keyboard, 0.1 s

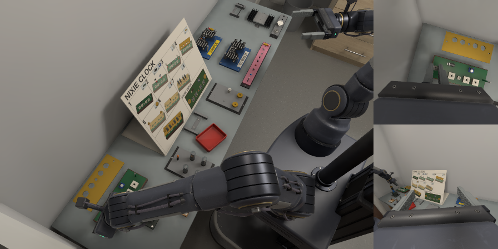R 432 648 813, -100 7 -6, -6 5 100, 110. L -202 873 196, -41 90 12, 28 0 96, 11. Camera 1759, 5 86 52, 100 -5 0

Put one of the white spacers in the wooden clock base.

L> a1 f2 x11
